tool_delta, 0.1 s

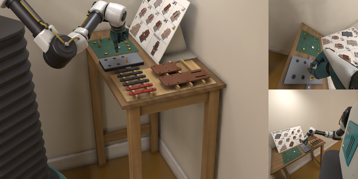R -106 776 1728, 0 100 0, 2 0 100, 0, tips 15 35 124, 17 51 125, 6 44 71, -10 41 63, -21 39 57. Base. Camera 851, -2 50 87, 100 4 0

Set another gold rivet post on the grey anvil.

R495471517500501500500t501505498i501500499m500500500r500500500l500500500
